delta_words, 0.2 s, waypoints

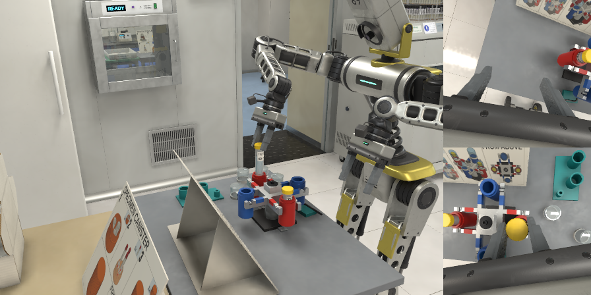R 110 490 1267, -35 90 -27, -60 1 80, 33. L 339 489 972, -38 91 -18, -44 -1 90, 80. Base. Camera 722, -1 36 93, 100 3 0

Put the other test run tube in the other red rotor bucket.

R down 50 tipaway 1 tipright 1 close 10 L left 1 tipaway 0 B500500500
